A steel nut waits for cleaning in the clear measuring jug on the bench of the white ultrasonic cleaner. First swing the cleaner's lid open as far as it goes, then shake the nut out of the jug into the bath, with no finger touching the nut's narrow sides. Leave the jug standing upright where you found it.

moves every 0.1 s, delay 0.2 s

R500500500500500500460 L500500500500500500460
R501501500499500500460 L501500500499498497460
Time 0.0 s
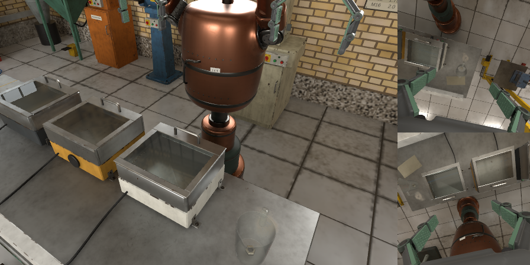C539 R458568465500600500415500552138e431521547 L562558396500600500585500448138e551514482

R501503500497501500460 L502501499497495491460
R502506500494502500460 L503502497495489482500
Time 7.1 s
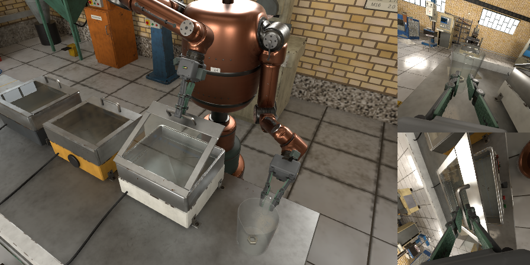C539 R484632441475588461546547576011e432553517 L559679383447518417415500553020e585693523

R477468462504500496521 L490450513497509503500
R483479473502500498500 L489453516496511503500
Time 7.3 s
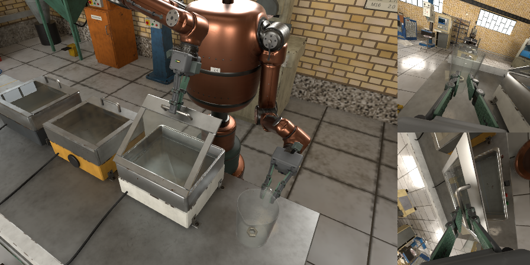C539 R480624435478591465547542578011e432554517 L558671385444517419417500556020e586692521

R488487482 L488454518496512503500e528496490
R495485494498500501500 L487456520496513503500
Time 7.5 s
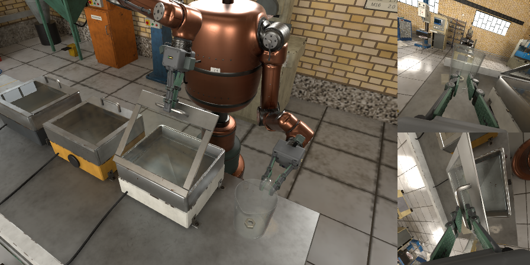C539 R477620430480592467548539579018e432554516 L557663387440515421420499560020e589692519

R501478504496500502500 L487457521496513503500
R508464515493500504500 L488463519496512503500
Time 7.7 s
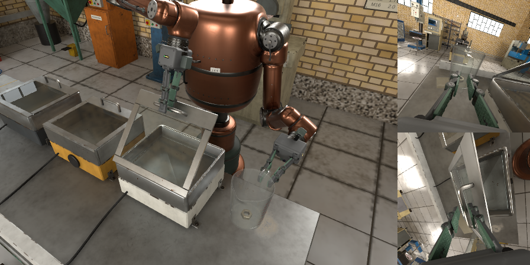C539 R476619428480592467548539579033e433554516 L555657390435513425424499565020e594691518

R514456526490500506467 L491471516497509502500
R521466539483500510500 L495481510
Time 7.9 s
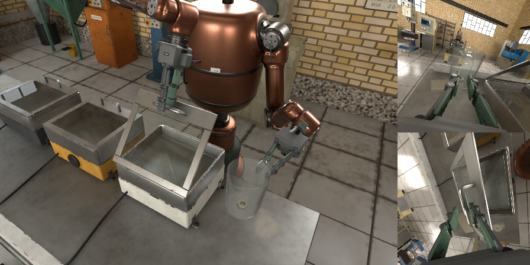C539 R476615429478591465548541578033e432551517 L553651393430511430429499570020e598691516

R525485548476500515500
R525511553470501519500 L499495502499501501500
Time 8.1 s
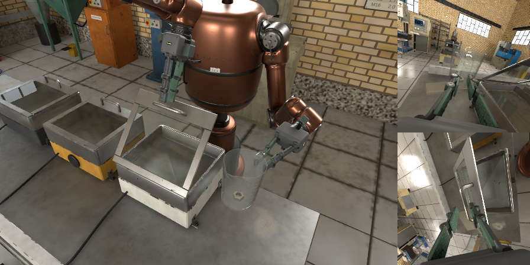C539 R479608434475588459546548575033e433546521 L552647395427510432432500573020e600690515

R521529552467501521500
R508544536466500521500
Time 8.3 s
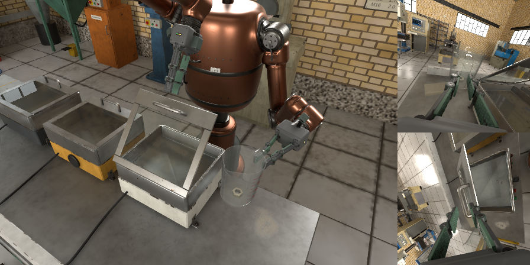C539 R483608441467578446541563566030e434539524 L552646395427510433432500574020e600690514

R493549516467500519500e553503474 L500499500499500501500
R477540491472499516500e539514474
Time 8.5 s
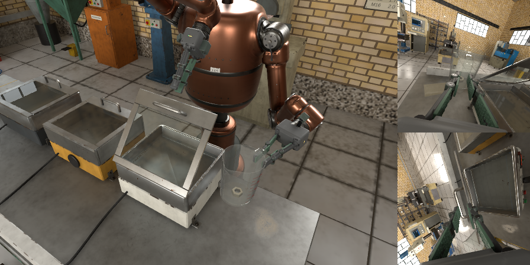C539 R486613449458563434533578553014e441535523 L552646395427510433433500574020e600690514

R467524473479499512500e520516481
R462500461487500507500e496507496
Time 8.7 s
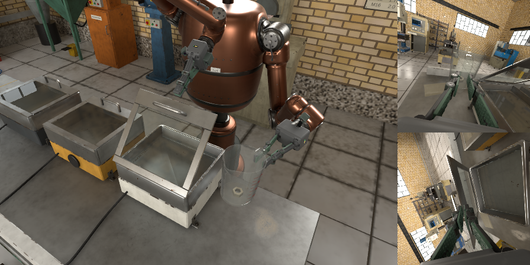C539 R484621449453546425524589540000e448537519 L552646395427509433433500574020e600690514

R459482456e481499508
R456471449e472494515 L499500500
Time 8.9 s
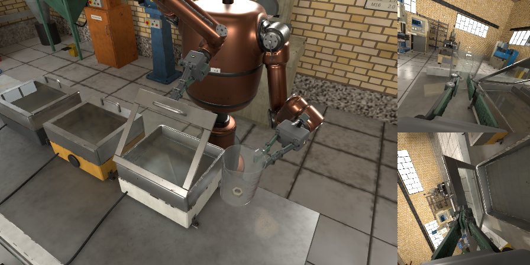C539 R479623445452537421519593531000e450539517 L552646395426509433433500574020e600690514

R455467447e470494517
R455469446e472498514
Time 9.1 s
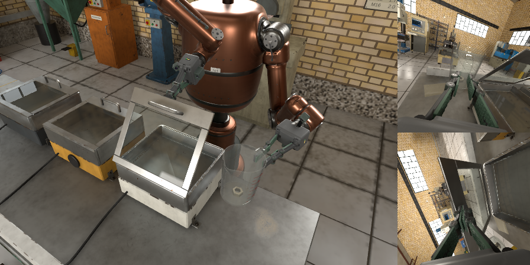C539 R473619437451535420518594529000e447539519 L552646395426509433433500574020e600690514

R454473445e475503509
R453480443e479509504
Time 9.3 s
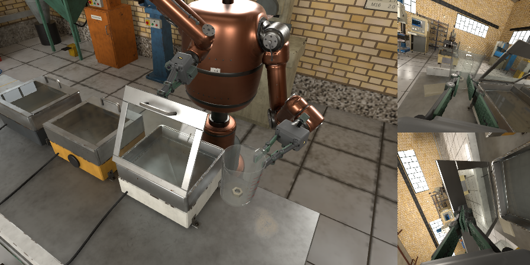C539 R467615430451535420518594529000e442538521 L552646395426509433433500574020e600690514

R453486443e482513499
R457492448
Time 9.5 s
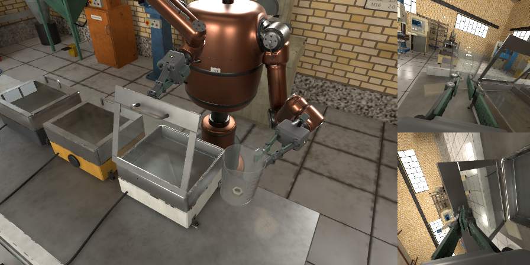C539 R460611421451535420518594530000e439538522 L552646395427509433432500574020e600690514

R464496455
R471499464499500500500
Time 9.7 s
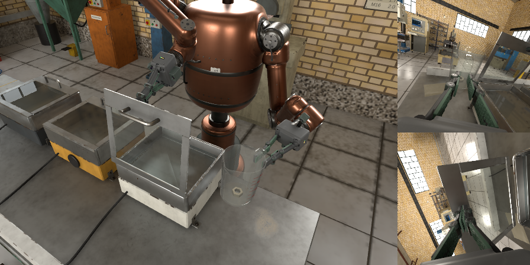C539 R454610413450535420518594530000e437541521 L552646395427509433432500574020e600690514

R476501470
R481502475
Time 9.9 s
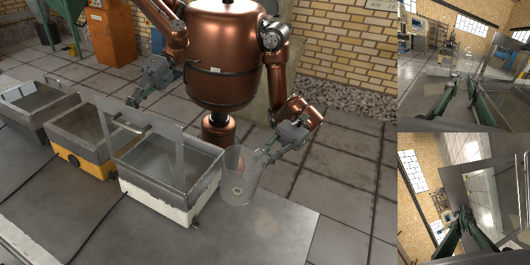C539 R449609407450535420518594530000e436543520 L552646395426509433433500574020e600690515

R484502479
R489502486
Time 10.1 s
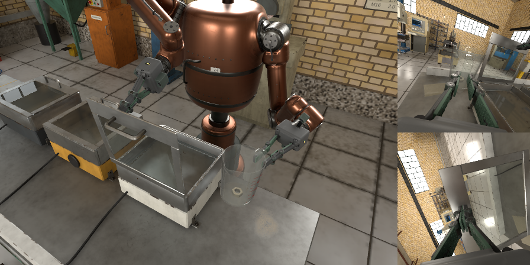C539 R446610403450534420518594529000e435545519 L552646395426509433433500574020e600690515

R493501492
hold
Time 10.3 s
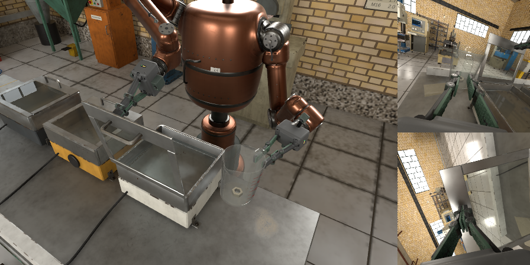C539 R444610400450534420518594529000e435547518 L552646395426509433433500574020e600690515

hold
R496500497500500500500
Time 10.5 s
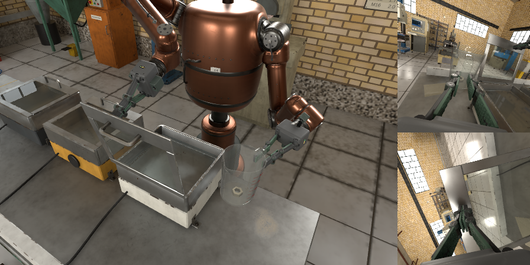C539 R444610400451534420518594529000e435547518 L552646395426509433433500574020e600690515

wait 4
L498499499
hold
hold
L499500499
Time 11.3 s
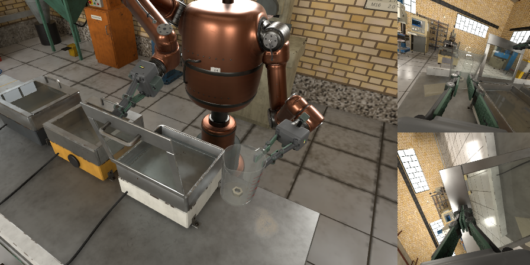C539 R444610400451534420518594529000e435547518 L552646395426509433433500574020e600690514

hold
hold
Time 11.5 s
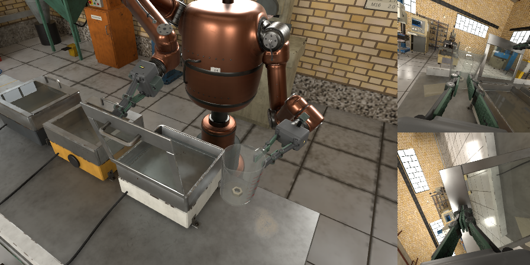C539 R444610400451534420518594529000e435547518 L552646395426509433433500574020e600690514

R498498506 L494499503495502496500
R499496516 L487497508491504491500
R500493534501499500500e489480520 L477495516484507482500
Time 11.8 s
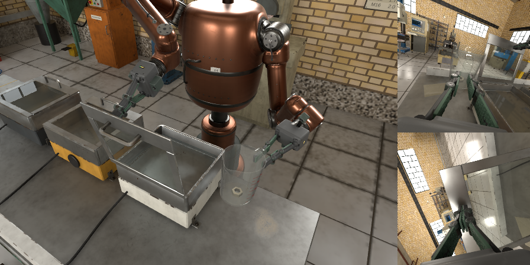C539 R444610400451534420518594529000e435547518 L552646395426509433433501574020e600690514

R501491550502498499540e483473530 L469493523479509476500
R496490563504494499540 L463492529474511470500
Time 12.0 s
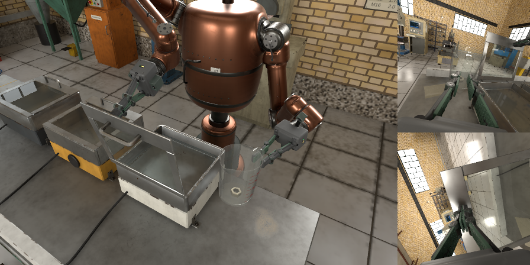C539 R444610403451534420518594529000e433545520 L549646396425510434435510575020e602689514

R489492568507490498540 L461492531470512467500
R480495569510486497540 L461494531468512466500
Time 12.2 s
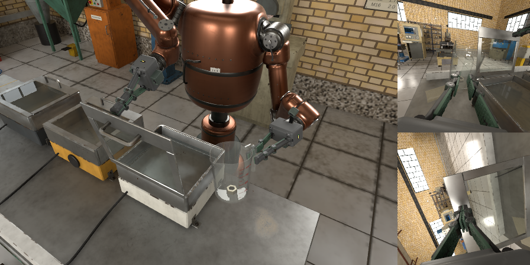C539 R444608412453535419518594531000e430540526 L544645400424514437442528576020e604689514

R474497569512483496540e445480581 L464497530466511467500
R472498569513482496540e446486589 L468499529464510468500
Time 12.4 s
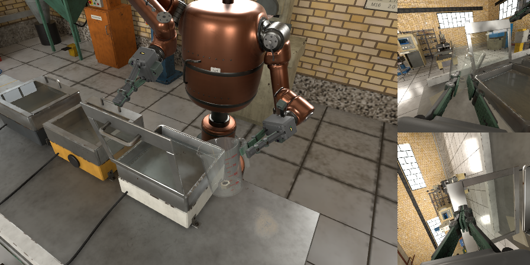C539 R442607422458539418516592535000e423536535 L538644405423518439454550573020e607688513

R472497569513481496540e451491594 L473502528463509469500
R472498569513481496540e456498597 L477505526462508470500e524495513
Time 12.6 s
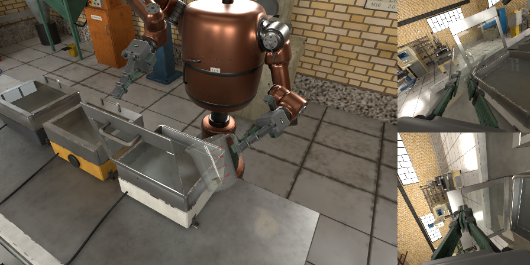C539 R438607432466545417514589543004e415534548 L533644409423520440468570564020e609687514

R472498568513480496540e462504598 L480506525462507471500e542485510
R473498564513481496540 L482507523462507473500e546482510
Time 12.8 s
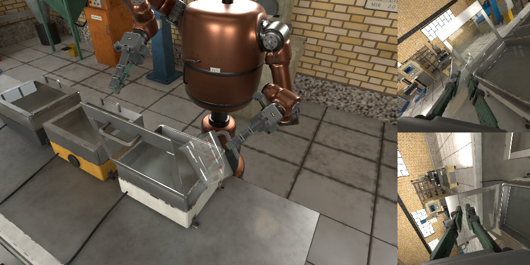C539 R433606443475551418511586550020e408533562 L529644413424521439483585550020e612687515

R476496558511482496540 L484507521463507474500e541483509
R482495546508485496540 L488508517465507477500e530487510
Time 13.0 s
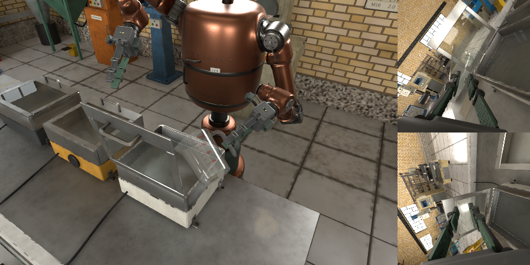C539 R429607453484557420508582557038e403534577 L526645417425519437498595532020e619685517

R487496533506489497540 L492508511469507480500e524489508
R492497519504493498540 L499505504477505486500e522489504
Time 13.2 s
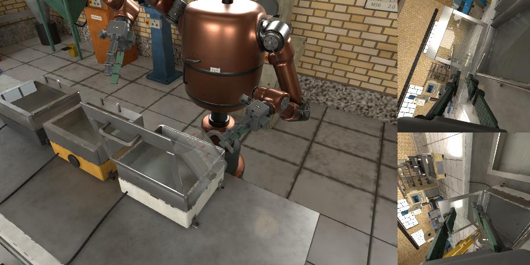C539 R426606461492562422504579561056e399537588 L524647420425517436511598513020e624683518

R496498509502496499540 L505502499485503491500e519489500
R499499503501498499540 L503502499489502494500e512493500
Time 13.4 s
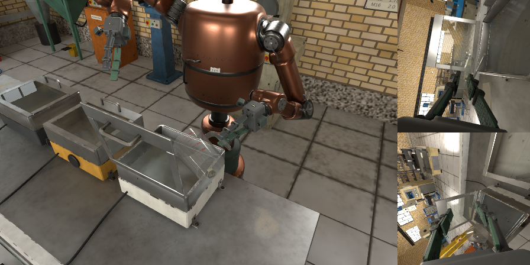C539 R424606465496564423502577563074e397540594 L523648421424515436521598498020e627681519

R500499501500499499540 L497504502490502494500
R500500501500500500540 L498503502491502495500
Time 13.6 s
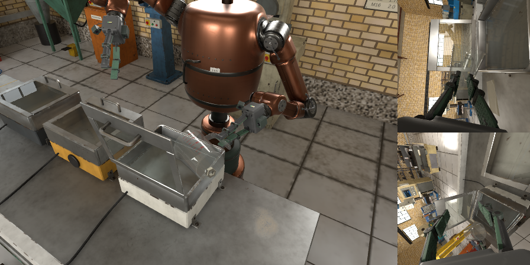C539 R424605466497564423502577564092e397541596 L524648420424514436524597492020e630679519

R499500501500500500537 L502499499492501496500
L503499499491501496500
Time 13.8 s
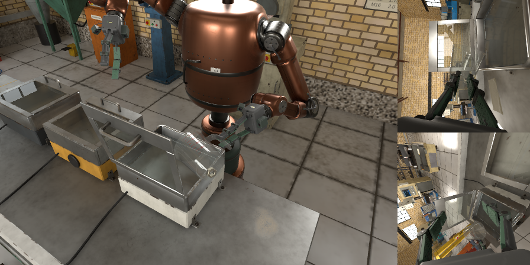C539 R424605466498564423502577564110e396541596 L523649421424513437527595487020e630679519

L499501501490502495500
L496502503491502496500
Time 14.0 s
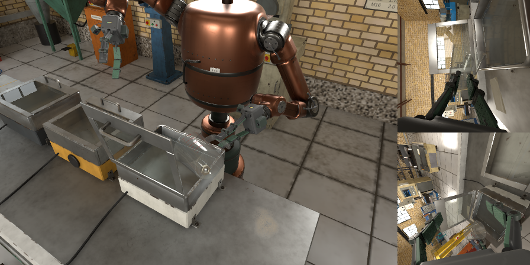C539 R424606466498564423502577564127e397541596 L524649421424512436529594483020e632678519

hold
hold
